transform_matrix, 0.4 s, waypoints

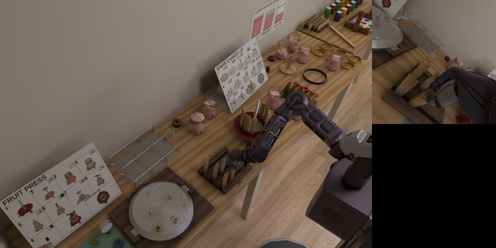R 484 -24 127, 0 0 -100, 100 -8 0, 4, tips 13 28 105, 20 44 106, 5 45 106, -8 34 55, -18 33 50. Base. Camera 105 755 1331, 44 -51 -74, -76 -65 0
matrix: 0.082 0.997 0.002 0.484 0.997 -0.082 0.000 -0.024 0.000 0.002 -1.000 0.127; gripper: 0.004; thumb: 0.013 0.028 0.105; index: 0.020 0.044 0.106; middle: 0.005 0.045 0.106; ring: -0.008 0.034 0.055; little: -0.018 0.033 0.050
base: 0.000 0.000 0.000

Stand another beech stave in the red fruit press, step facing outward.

matrix: 0.082 0.997 0.002 0.484 0.997 -0.082 -0.001 -0.027 0.000 0.002 -1.000 0.153; gripper: 0.000; thumb: 0.013 0.034 0.103; index: 0.020 0.042 0.105; middle: 0.005 0.044 0.104; ring: -0.008 0.034 0.052; little: -0.017 0.033 0.048
